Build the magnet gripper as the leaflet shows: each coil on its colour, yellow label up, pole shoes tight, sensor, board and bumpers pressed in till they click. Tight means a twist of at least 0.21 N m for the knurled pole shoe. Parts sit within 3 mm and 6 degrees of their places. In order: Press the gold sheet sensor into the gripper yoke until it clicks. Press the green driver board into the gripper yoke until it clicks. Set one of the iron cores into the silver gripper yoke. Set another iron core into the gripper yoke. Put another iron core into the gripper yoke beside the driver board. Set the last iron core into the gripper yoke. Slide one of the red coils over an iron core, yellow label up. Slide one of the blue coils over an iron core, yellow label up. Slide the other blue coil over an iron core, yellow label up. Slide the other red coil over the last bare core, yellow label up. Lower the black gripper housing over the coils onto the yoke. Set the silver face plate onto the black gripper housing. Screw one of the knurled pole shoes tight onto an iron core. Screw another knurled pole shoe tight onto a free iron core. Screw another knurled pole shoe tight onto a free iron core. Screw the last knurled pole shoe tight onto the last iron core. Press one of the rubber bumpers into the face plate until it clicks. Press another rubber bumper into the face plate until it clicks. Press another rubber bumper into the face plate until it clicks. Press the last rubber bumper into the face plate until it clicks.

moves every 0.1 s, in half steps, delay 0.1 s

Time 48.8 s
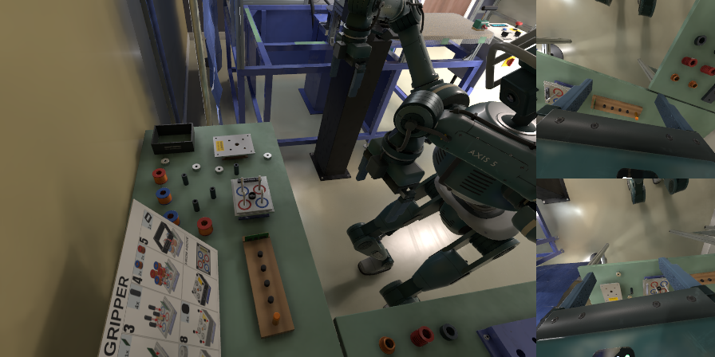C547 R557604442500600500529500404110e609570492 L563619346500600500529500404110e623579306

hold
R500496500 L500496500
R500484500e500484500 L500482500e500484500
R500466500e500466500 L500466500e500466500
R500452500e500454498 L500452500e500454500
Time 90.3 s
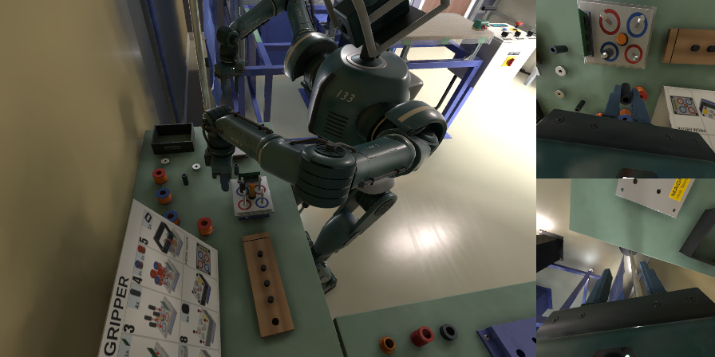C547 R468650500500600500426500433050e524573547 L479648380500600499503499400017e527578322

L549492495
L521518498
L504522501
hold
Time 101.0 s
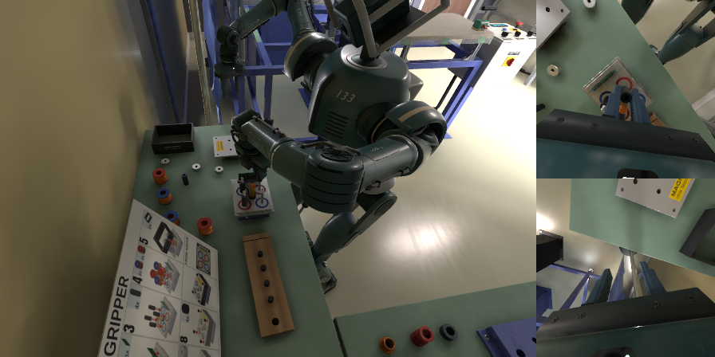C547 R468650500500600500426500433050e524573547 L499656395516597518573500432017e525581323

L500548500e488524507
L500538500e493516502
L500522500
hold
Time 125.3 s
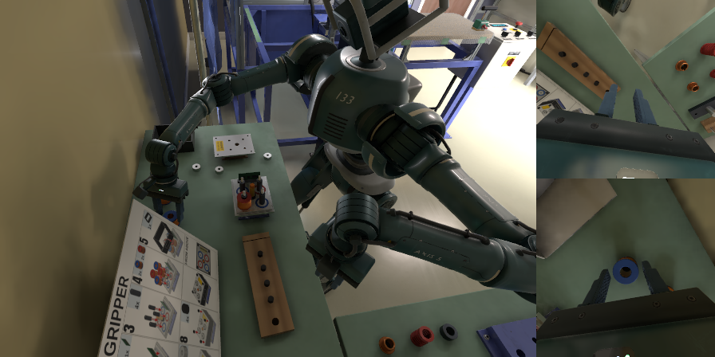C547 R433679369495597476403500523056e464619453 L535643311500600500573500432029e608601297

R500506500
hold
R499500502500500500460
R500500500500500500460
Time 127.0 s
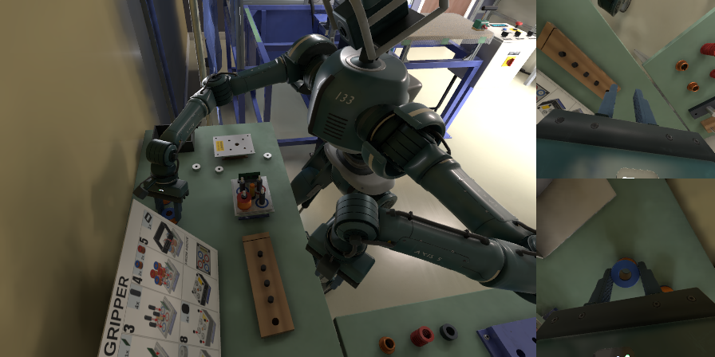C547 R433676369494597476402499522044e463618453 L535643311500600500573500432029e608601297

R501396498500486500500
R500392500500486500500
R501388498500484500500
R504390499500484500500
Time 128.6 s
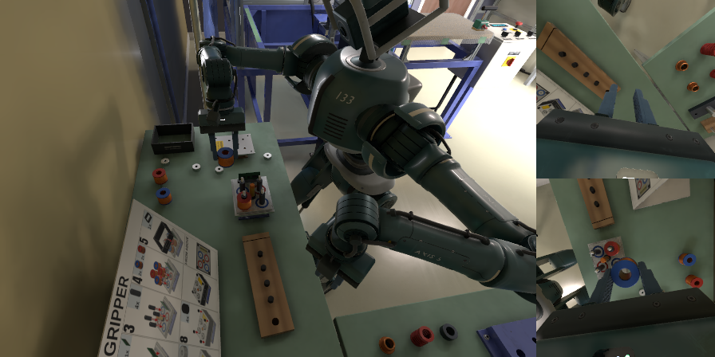C547 R478633389504597476402499479044e459599473 L535643311500600500573500432029e608601297

R543582518501488498500
R515586506501490498500
R502572501
R500550500500498500500
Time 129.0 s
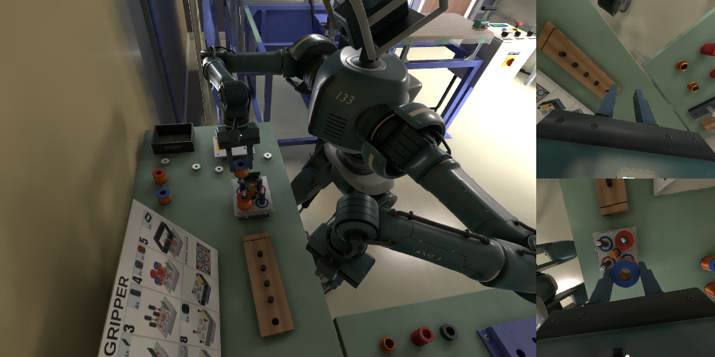C547 R485650392507597477404500471044e459609477 L535643311500600500573500432029e608601297

R502524501
R500506500
hold
hold
hold
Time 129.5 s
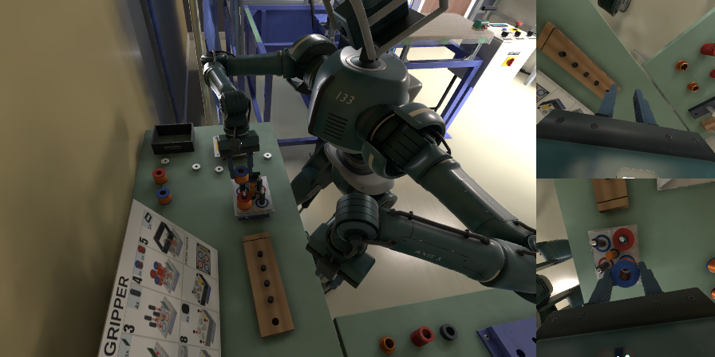C547 R485654392507597477404500471044e459610477 L535643311500600500573500432029e608601297

R502500501
R502506499
R502510499
R501510498
R500510500
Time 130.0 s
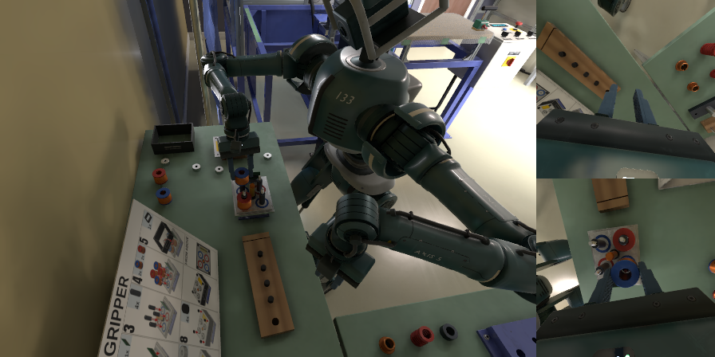C547 R486655392507597477404500471044e459611477 L535643311500600500573500432029e608601297

R500510500
R499510502
R500510500
R500510500
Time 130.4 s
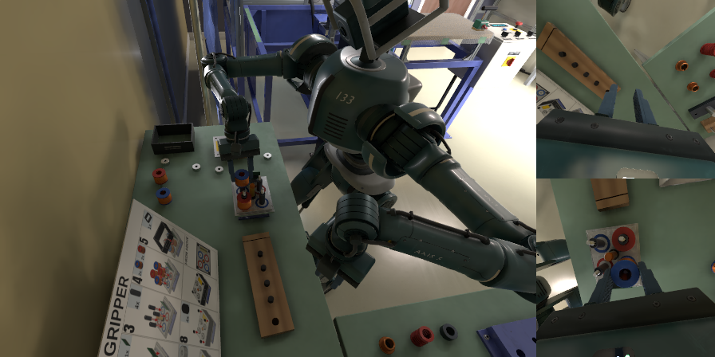C547 R486657392507597477404500471044e459612477 L535643311500600500573500432029e608601297

hold
R498500499498500501500
hold
hold
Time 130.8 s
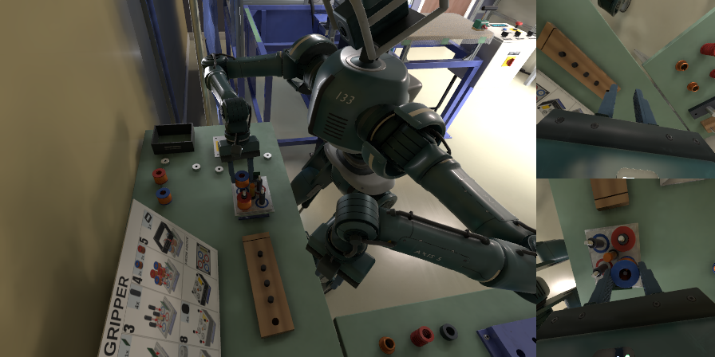C547 R486658392507597476404499471044e459613477 L535643311500600500573500432029e608601297

R500508500
R500518500
R500530500
R500536500
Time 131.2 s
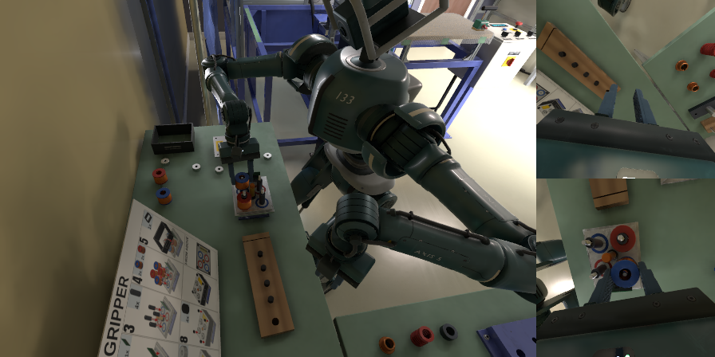C547 R486662392507597476404499471044e460615478 L535643311500600500573500432029e608601297

R500534500
R500526500
R500512500
R500504500
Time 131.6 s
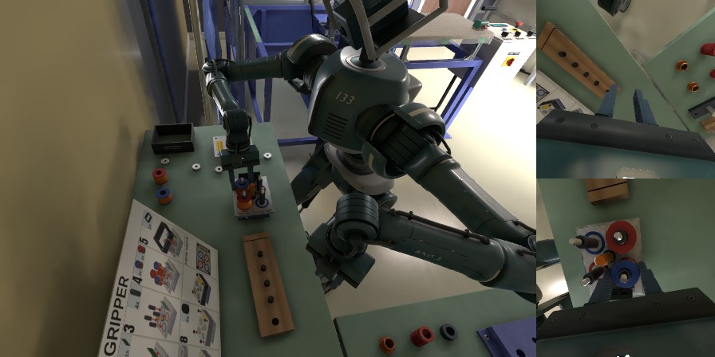C547 R486667392506597476404499471044e460618478 L535643311500600500573500432029e608601297

hold
hold
R500500500500500500510
R500500500500500500507
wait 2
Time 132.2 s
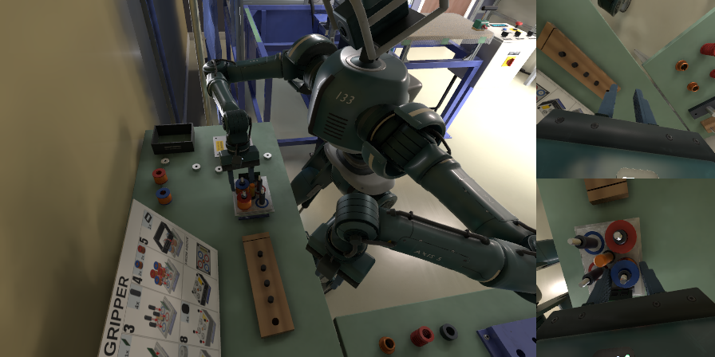C547 R486668392507597476404499471051e460618478 L535643311500600500573500432029e608601297

R500490500
R500474500
R498448499502508501500
R496422499502522501500e493454494
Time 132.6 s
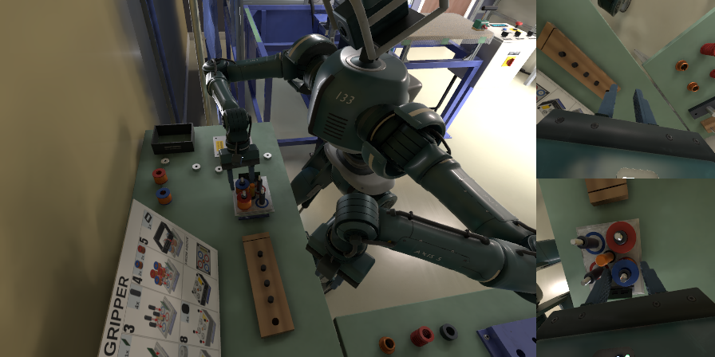C547 R486665392507597476404499471051e460617478 L535643311500600500573500432029e608601297

R476412497500534500511e494448500
R442424498501540498500e496454507
R411452499501544498500
R390478500500546500500
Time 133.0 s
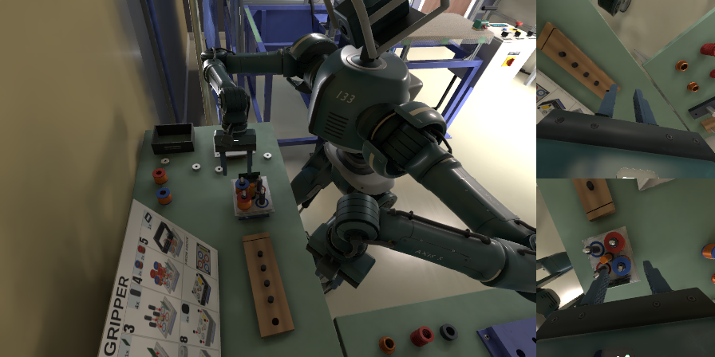C547 R480649392502597476400499492062e459607478 L535643311500600500573500432029e608601297

R385504500500544500500
R385518500500544500500
R385526500502544501500
R385534500502546501500
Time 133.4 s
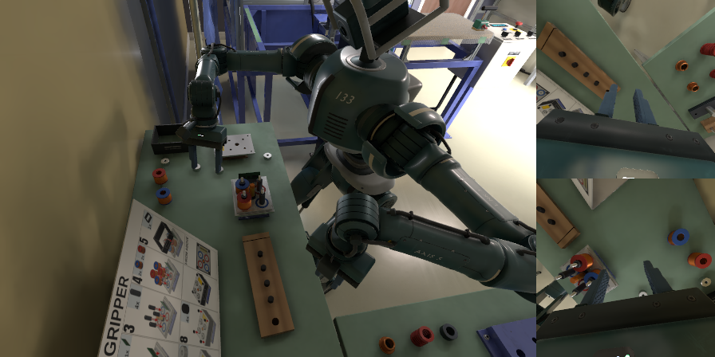C547 R454649392494597477404500528062e459607479 L535643311500600500573500432029e608601297

R390538500500546500500
R392540500499544502500
R398546500499540502500
R411558499499534502500
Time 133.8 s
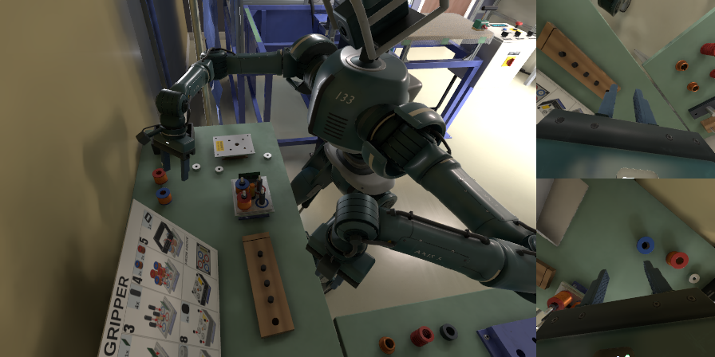C547 R431656391487597480418501557062e459610474 L535643311500600500573500432029e608601297

R440560499499524502500
R471554500
R494536500
R500516500
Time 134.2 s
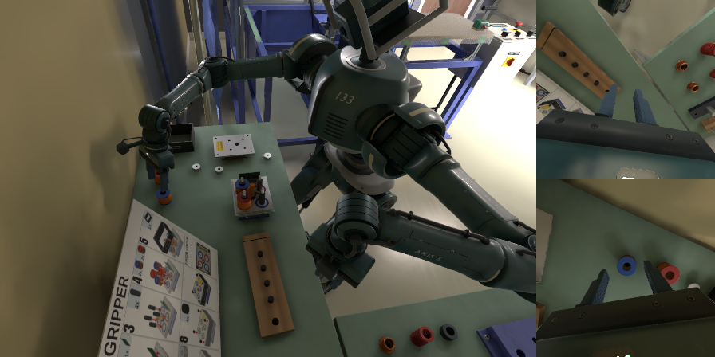C547 R421667391484597482427501568062e460614471 L535643311500600500573500432029e608601297

R500504500
hold
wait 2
R504512501500500500494
R506526502
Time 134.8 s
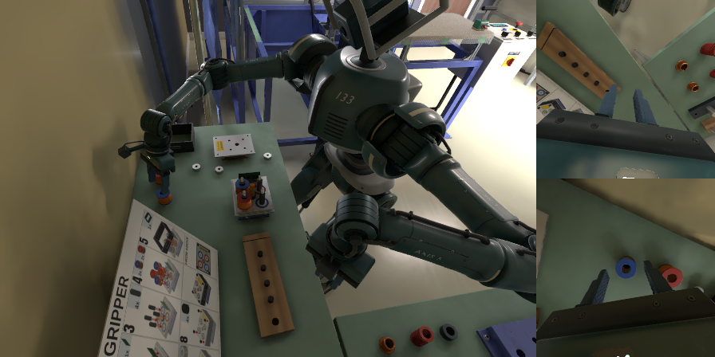C547 R421669391484597482427500568062e460615471 L535643311500600500573500432029e608601297

R504544501
R502552501
R502548501
R500534500500502500500
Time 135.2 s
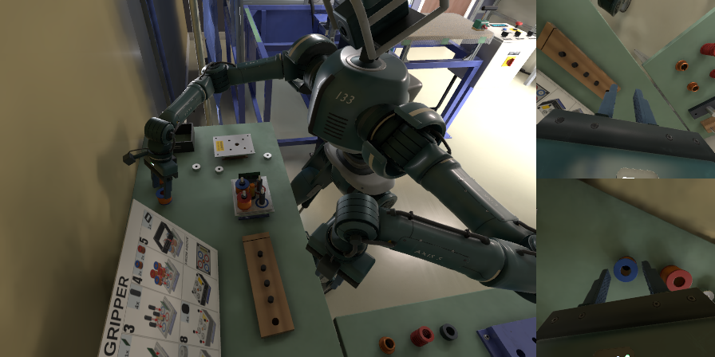C547 R421678392484597482427500568056e461619471 L535643311500600500573500432029e608601297

R500518500
hold
hold
R502500501500500500460
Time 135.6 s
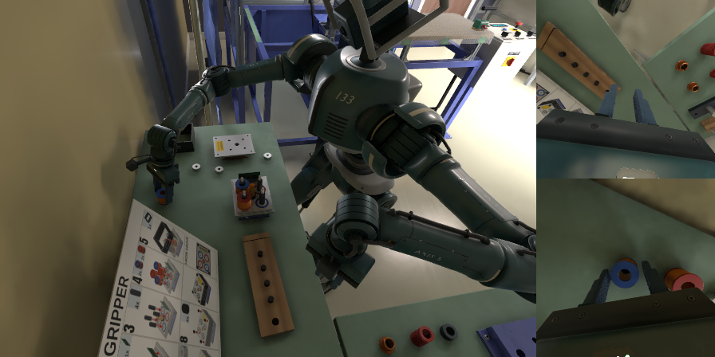C547 R421681392484597482427500569056e461620471 L535643311500600500573500432029e608601297

R500500500500500500460
R500500500500500500460
R500500500500500500460
R500500500500500500490
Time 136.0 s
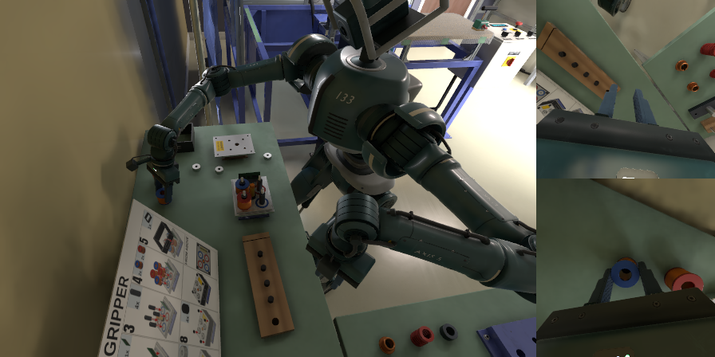C547 R421681392484597482427500569043e461620471 L535643311500600500573500432029e608601297

R500500500500500500490
R500500500500500500490
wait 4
R500482500
R500462500500502500500
R498430499500508500500
R500408500500514500500
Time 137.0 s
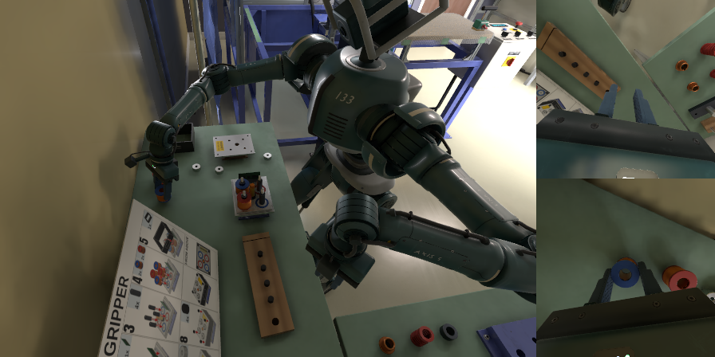C547 R421676392483597483428500569043e460619471 L535643311500600500573500432029e608601297

R500392500500516500500
R500392500500518500500
R498390499500518500500
R502390499500518500500
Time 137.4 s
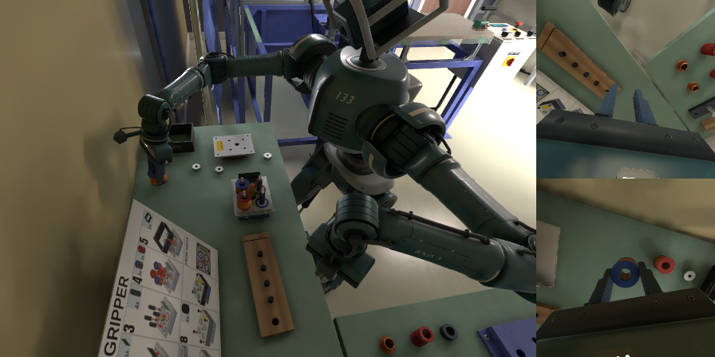C547 R421652392481597485438500579043e459607471 L535643311500600500573500432029e608601297

R515394498501518498500
R535404495501518498500
R567436490500518500500
R593464487500518500500
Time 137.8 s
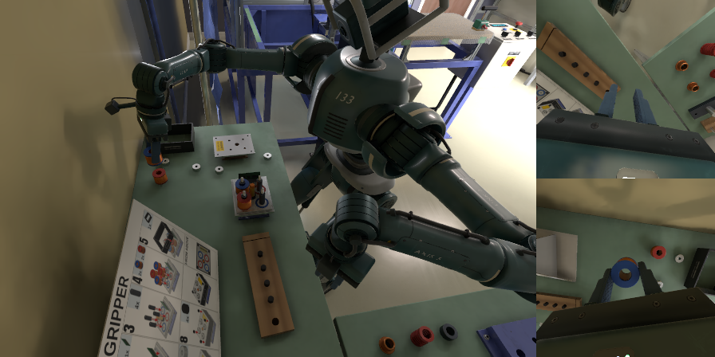C547 R426634391480597487448500585043e459599469 L535643311500600500573500432029e608601297

R606488487502518501500
R606498485502518499500
R609502483501518498500e503488482
R611502484501518498500e504492472
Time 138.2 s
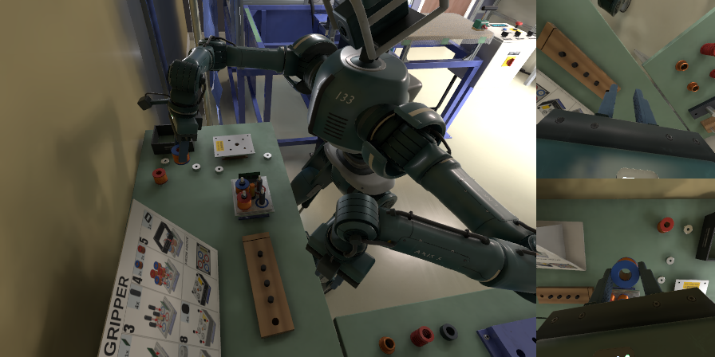C547 R448632389478597490460500591043e459596468 L535643311500600500573500432029e608601297

R611500484501518498500e507476469
R611500484501520498500e510464463
R608498485500520500500e513468456
R608500485501518498500e518460451
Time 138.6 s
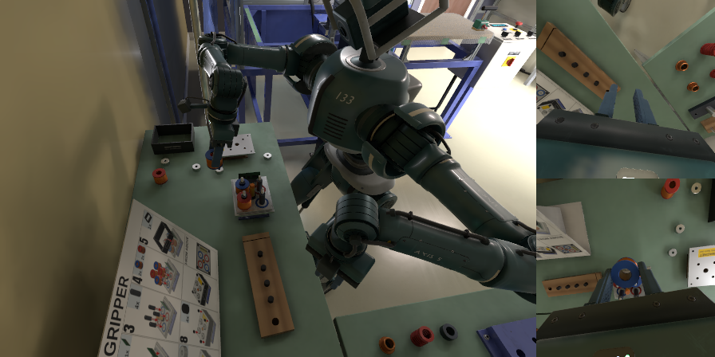C547 R473632385476597494474500597043e461590460 L535643311500600500573500432029e608601297

R606502485501518498500e521462448
R606506485501518498500e526472439
R596528486500518500500
R576556490500518500500
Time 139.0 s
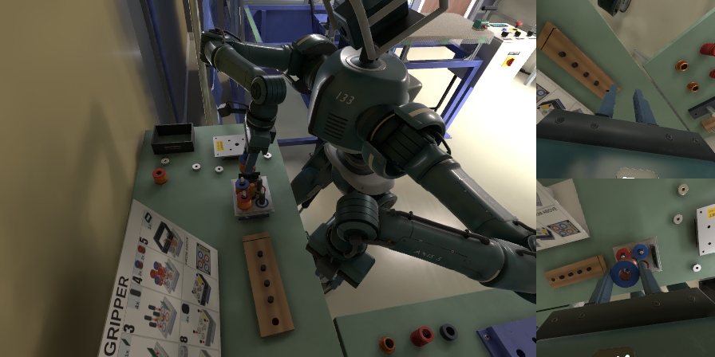C547 R493633383476597496485500599043e465585451 L535643311500600500573500432029e608601297

R543580494501516498500
R517586499501514498500
R502572501
R500548500
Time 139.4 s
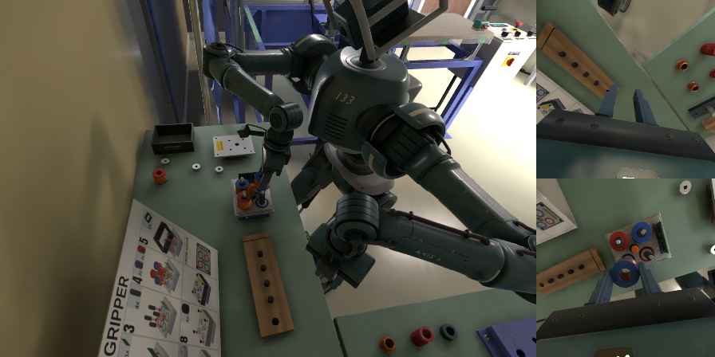C547 R500649382476597499496500600043e467591443 L535643311500600500573500432029e608601297

R500522500
hold
hold
R500498500
hold
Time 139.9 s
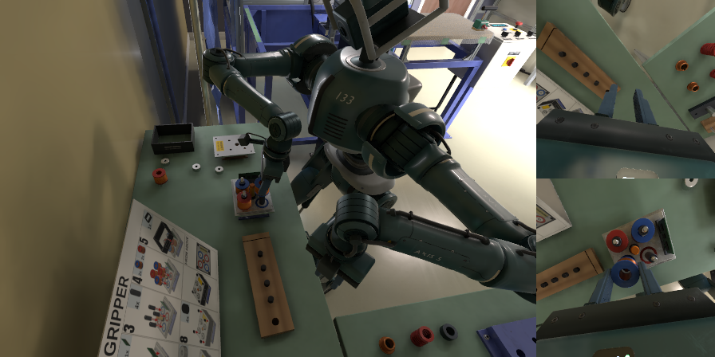C547 R500654382477597499496500600043e467594442 L535643311500600500573500432029e608601297

hold
R500502500
R502506501499500502500
R502508501
R502510501
R502510501
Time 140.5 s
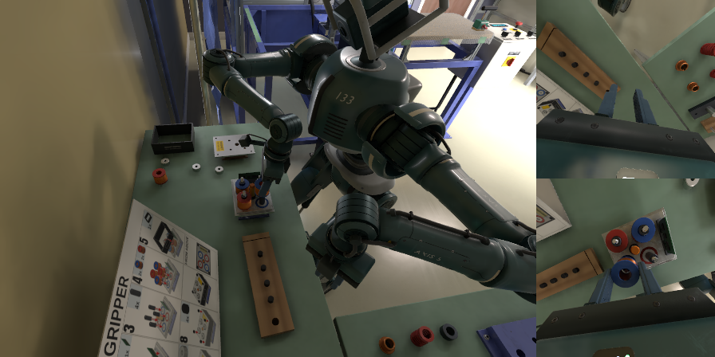C547 R501655382476597499496500600043e467595442 L535643311500600500573500432029e608601297

R500510500
R500510500
R500510500
R500508500
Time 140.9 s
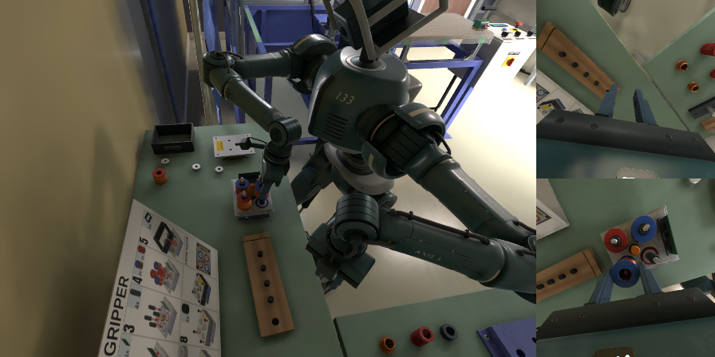C547 R501658382476597499496500600043e467596442 L535643311500600500573500432029e608601297

hold
hold
hold
R500508500
R500518500
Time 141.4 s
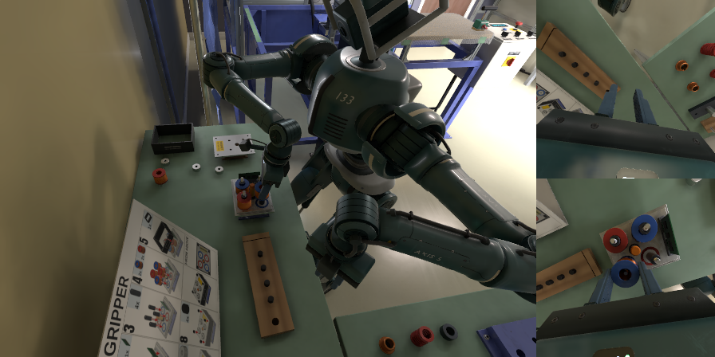C547 R501659382476597499496501600043e467597442 L535643311500600500573500432029e608601297

R499530502
R500536500
R500534500
R500524500
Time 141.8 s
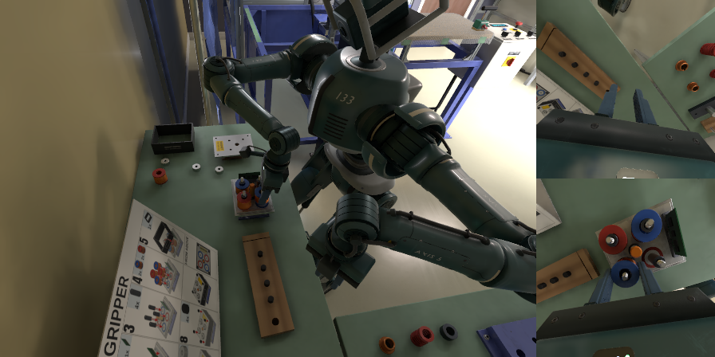C547 R501666382476597499496500600043e467601441 L535643311500600500573500432029e608601297

R500512500
hold
hold
R500500500502502501510
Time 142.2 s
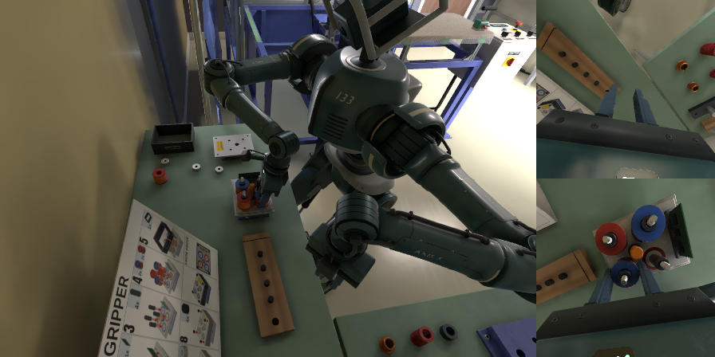C547 R501668382476597498496501600043e467601441 L535643311500600500573500432029e608601297

R500500500502502501508
R499500502500500500500
hold
R500498500
